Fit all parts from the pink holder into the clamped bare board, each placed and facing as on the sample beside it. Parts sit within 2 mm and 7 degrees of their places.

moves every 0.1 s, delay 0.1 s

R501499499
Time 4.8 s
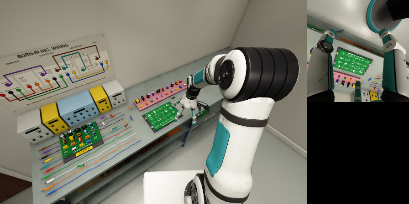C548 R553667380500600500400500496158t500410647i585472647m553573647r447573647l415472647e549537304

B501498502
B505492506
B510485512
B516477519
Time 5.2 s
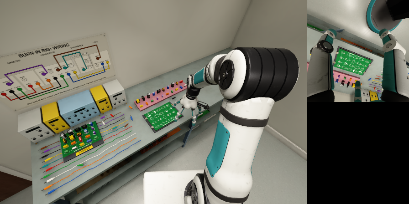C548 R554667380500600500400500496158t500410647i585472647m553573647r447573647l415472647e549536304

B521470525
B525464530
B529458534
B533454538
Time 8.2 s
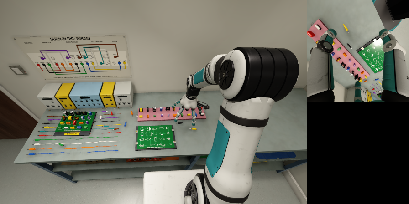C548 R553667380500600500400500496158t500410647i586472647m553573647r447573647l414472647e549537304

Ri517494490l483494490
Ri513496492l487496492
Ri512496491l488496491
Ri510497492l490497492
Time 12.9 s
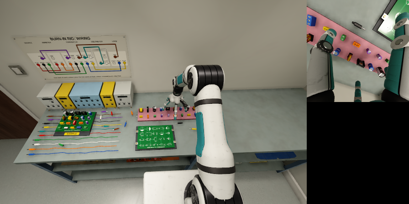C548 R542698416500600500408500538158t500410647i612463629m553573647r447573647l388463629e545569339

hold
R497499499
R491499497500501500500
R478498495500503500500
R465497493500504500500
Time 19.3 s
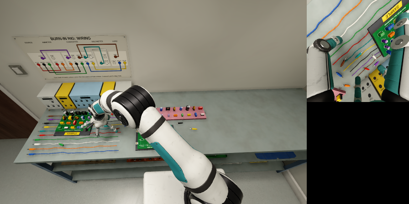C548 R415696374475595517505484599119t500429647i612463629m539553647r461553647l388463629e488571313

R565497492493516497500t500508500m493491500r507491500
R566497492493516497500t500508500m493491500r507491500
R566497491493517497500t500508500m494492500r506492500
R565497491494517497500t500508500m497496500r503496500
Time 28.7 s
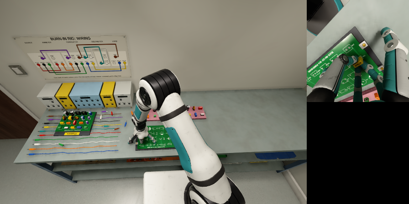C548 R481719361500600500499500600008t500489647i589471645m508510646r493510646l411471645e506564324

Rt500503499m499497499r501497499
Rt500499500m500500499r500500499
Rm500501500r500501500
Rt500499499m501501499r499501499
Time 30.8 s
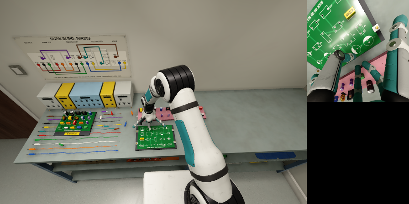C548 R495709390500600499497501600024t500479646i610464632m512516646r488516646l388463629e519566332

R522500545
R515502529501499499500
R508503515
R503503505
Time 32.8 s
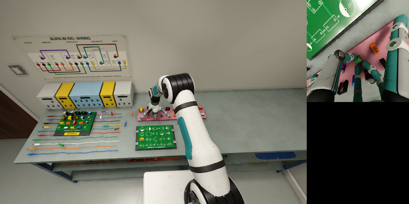C548 R505717411500600500496500600025t500479646i610464631m512517647r488516647l387463629e524580342

R501505499
Rt500504500m497496500r503496500
Rt500504501i502499498m497496500r503496500
Rt500504500m497496500r503496500
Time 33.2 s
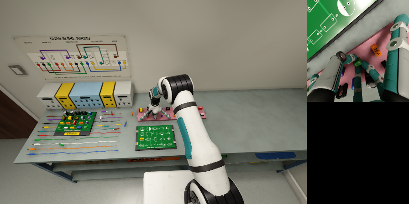C548 R505719411500600500496500600016t500484646i611464631m509513647r491512647l387463629e524582343

R501498499t500505500m497495500r504495500
R501493499t500503498m499498498r502498498
R501486498t500507496i499500501m496495496r504495496l503501503
R499479494t500512493i496502504m494492493r506491493l506502505
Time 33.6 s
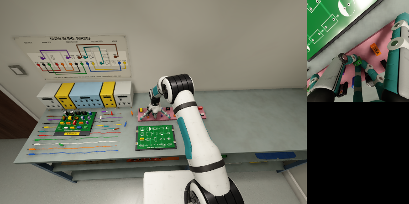C548 R505717411500600500496500600012t500485647i612463630m508511647r492511648l387463629e524581342

R497477487t500513492i493503506m494491493r506490493
R490481472i492503506m494491494l506502505
R484488457t500512493i493502505l506502505
R480494445i494502505l506502505
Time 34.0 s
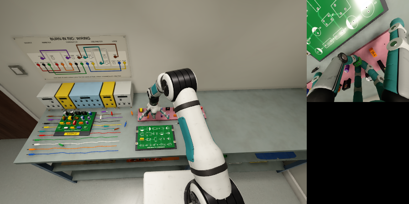C548 R501709402500600500496500600010t500486646i604466636m507510646r493510646l394465634e523572337

R478497439i494502504m495491495l506502504
R477499436i493502504l506502504
R477499436i498500501l506502504
R478499437l506502504
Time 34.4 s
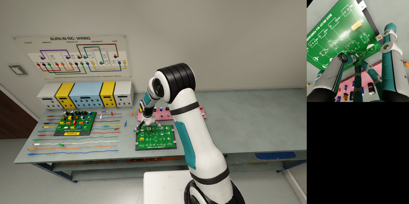C548 R491708376501600501496499600010t500486646i595469643m507510646r493510646l401467640e517561327

R479500441l507502504
R483505453
R488509466
R495512482l503501501
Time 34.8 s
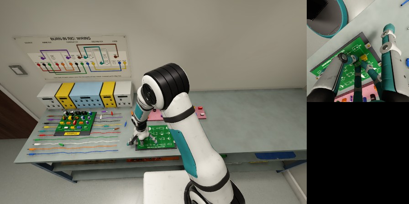C548 R482710353501600501496499600010t500486646i596469643m507510646r493510646l408469644e509555317

R499512493
R501509499
R501506499r505490494l501501501
R501503499
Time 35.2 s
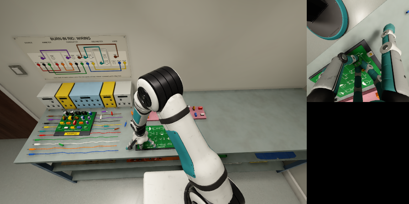C548 R481715350500600500496500600010t500486646i596469643m507510646r493510646l410470645e506558318

hold
hold
hold
R501502500500501501500
R502505500
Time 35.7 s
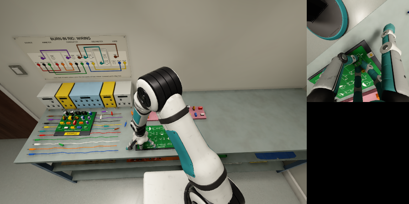C548 R481715350500600500496500600010t500486646i596469643m507510646r493510646l411471645e506559318

R502506499
R501505499
R500504499
R501503499
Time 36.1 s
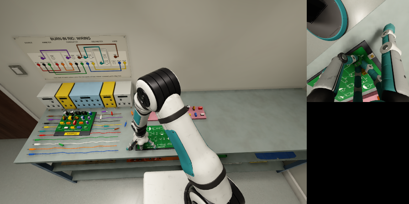C548 R482718350500600500497500600010t500486646i596469643m507510646r493510646l411471645e505561320

R501502500
hold
R501500499
hold
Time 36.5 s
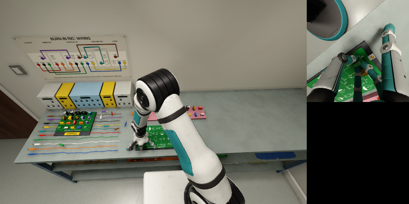C548 R481719351500600500496500600010t500486646i596469643m507510646r493510646l411471645e505562320

Rt500509495i503499498m497493496r503492496
Rt500503499i501500499m499498499r501497499
Rt500499500i501500500m500501500r500501500
Rr500501500
Rt500499500m501501500r499501500
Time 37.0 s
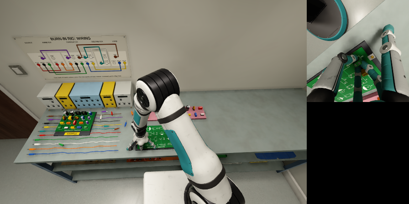C548 R481719351500600500497500600012t500485647i595469643m507511647r492511647l411471645e505562320

hold
Rt500497500i502499499m503503500r497503500l497499499
Rt500493500i507498495m505506500r495507500l490497495
Rt500492500i509497493m505505500r494507500l484495490
Rt500492500i509497493m503503500r495507500l486495490
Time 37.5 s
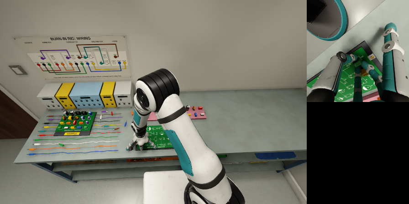C548 R482719350500600500496500600017t500483646i598468641m509514646r491513646l407470644e505562320

R501498499r496505500
R501493499t500499501i512496490r499502501l490497491
R501487500500501500500t500502499i509497492m499499499r501499499l493498494
R502482503500503500500t500508497i505499496m497496498r504494498l498500499
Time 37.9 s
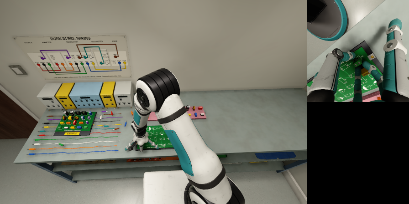C548 R482718350500600500497500600030t500476646i606466636m512517646r486519646l393465634e505561320

R503480510500508500500t500502500i503499497m500500501r501498500l497499498
R505484526500520500500t500500501m500500501r501500500
R507490542500532500500t500503499i499500501m498497499r502498499l501500500
R510496553500540500500t500499501i502499498m501501500r499501501l499500499
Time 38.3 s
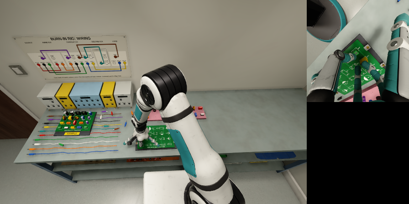C548 R482711357500600500512500599024t500479646i611464631m511516646r488517646l388464630e509557319

R510499559500544500500t500500501r500500501l498499498
R511499560500546500500m502503501
R511499560500547500500i501500499
R511499559501546500500l499500499
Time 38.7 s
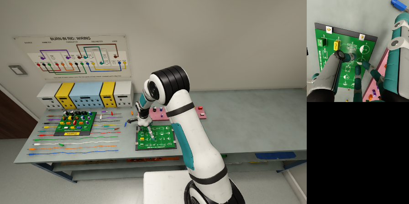C548 R486710381500600499570501572025t500479647i612463629m512516646r488517646l388464630e514564328

R510499556501543499500
R508499545501535500500
R506500532501525500500i502499498
R504502516501514500500
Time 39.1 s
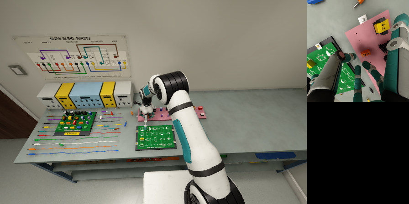C548 R490710405500600499599500516025t500480647i611464631m512517646r488517646l387464629e518576337

R502503505
R501503500i501500499
hold
R501500499
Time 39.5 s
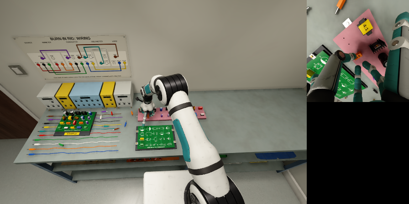C548 R491712410500600500600500504025t500479647i613463629m512517646r488517646l387464629e518580340

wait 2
Ri502499498
R501500499
R501505499
R501511499i501500499
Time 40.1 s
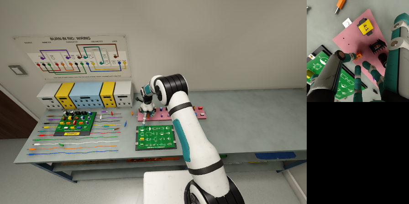C548 R491712410500600500600500504025t500479647i612463630m512517646r488517646l387464629e518580340

R501513499
R501511499t500502500m499499500r501499500
R501507499t500505500m498496500r503496500
R501504499t500505500
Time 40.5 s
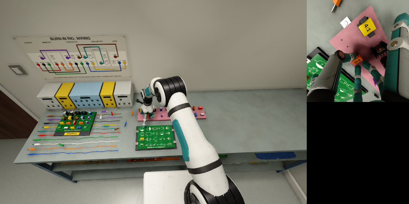C548 R491718410500600500600500504025t500480647i611464630m512517646r488517646l387464629e517584341

R500501499t500505500m497496500r503496500
Rt500505500m497496500r503496500
Rt500505500m497496500r503496500
R501498499t500501500m499499500r501499500
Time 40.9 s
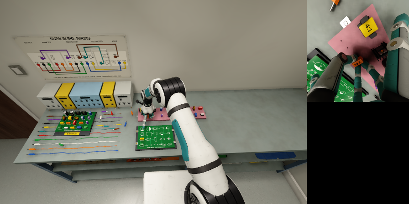C548 R491719410500600500600500504015t500485647i611464631m509513647r491513647l387464629e517585341

R502493499t500505496i501500499m497497497r502496497l501500501
R502488499t500510494i498501502m495493495r505493495l505501504
R501482498500497500500t500513492i495502505m494491494r506491494l506502505
R501481495500491500500i493502506l506502505
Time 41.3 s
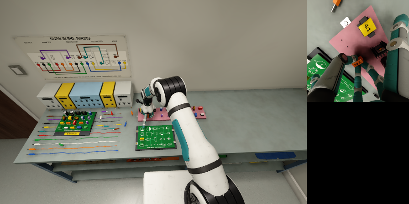C548 R491716410500600500600500504012t500487647i610464632m508512646r492512647l388464630e518583341

R501485491500478500500i493502506r505491494l506502505
R501492486500465500500i494502505l506502505
R501497483500455500500l506502505
R502499481500450500500i497501502l506502504
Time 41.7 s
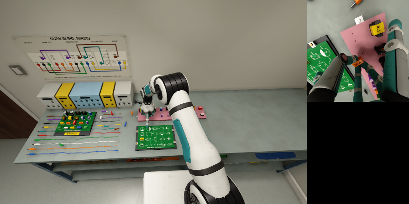C548 R491711406500600500593500536011t500487646i603467638m508511646r493511646l396466636e518576338

R502499480499448500500l506502504
R502498480499448500500
R502499480500448500500m496491495l504501502
R502499481500448500500
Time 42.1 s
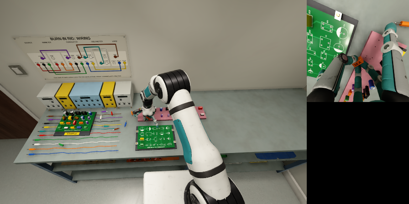C548 R492711398500600500542500591011t500487646i598469642m508511646r493511646l402468641e518572335

R502499481500448500500r504491495l503501502
R501499481500448500500l504501502
R501499480500448500500
R502499480499448500500l502501501
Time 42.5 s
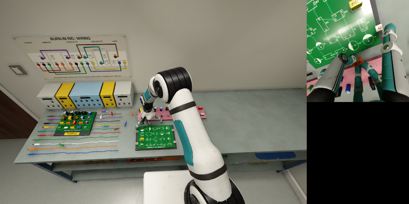C548 R492711390500600500465500594011t500487646i597469642m508511646r493511646l406469643e517567332

R502499480499448500500l502501501
R502499480500448500500
R502499480500447500500
R502499481500447500500
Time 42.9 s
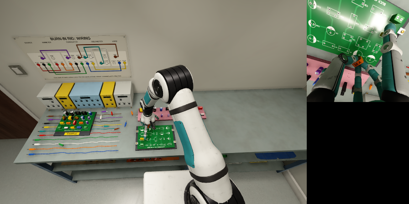C548 R492711382500600500409500542011t500487646i597469642m508511646r493511646l409470645e517564329

R502499481500448500500
R501498481500448500500
R501499480500448500500
R502499480500448500500
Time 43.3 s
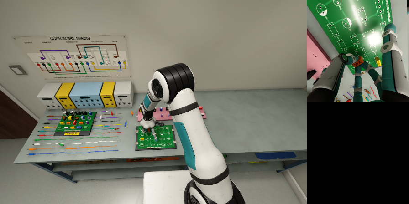C548 R493711374500600500407500464011t500487646i597469642m508511646r493511646l409471645e516560326

R502499480499448500500
R502500480499448500500
R502502482500452500500
R502504485500459501500
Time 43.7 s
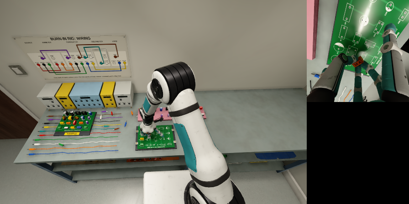C548 R493711365500600500460500408011t500487646i597469642m508511646r493511646l409471645e515558323

R502506489500473501500
R501508494500486500500m496490495r503490495l501500500
R501507497500494500500
R501504499
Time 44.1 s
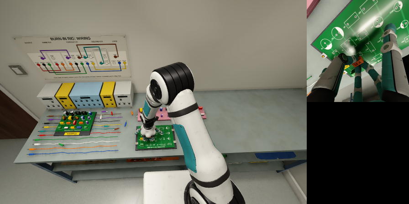C548 R493714361500600500502500400011t500487646i597469642m508511646r493511646l410471645e514558323

hold
R501500499
hold
hold
hold
